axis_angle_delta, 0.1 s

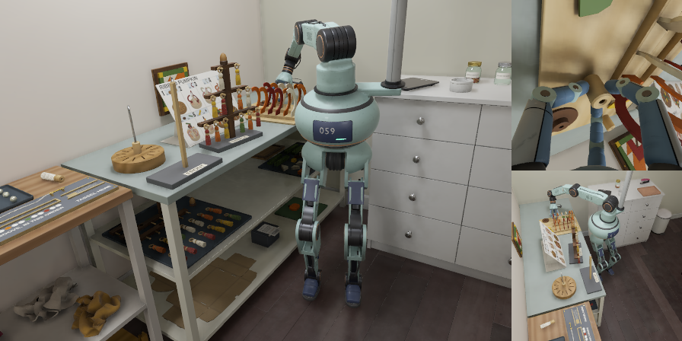R -532 -350 808, 49 -25 -84, 75 -38 55, 25, tips 0 -20 146, 18 10 146, -17 10 146. Base. Camera 1442 134 1283, -87 -28 -40, -28 96 -7

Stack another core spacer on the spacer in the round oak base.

position: 0.0 0.0 1.3; gripper: 1.0; thumb: 0.0 1.2 -0.5; index: -1.5 -0.8 -0.8; middle: 1.6 -0.8 -0.8
base: 0.0 0.0 0.0
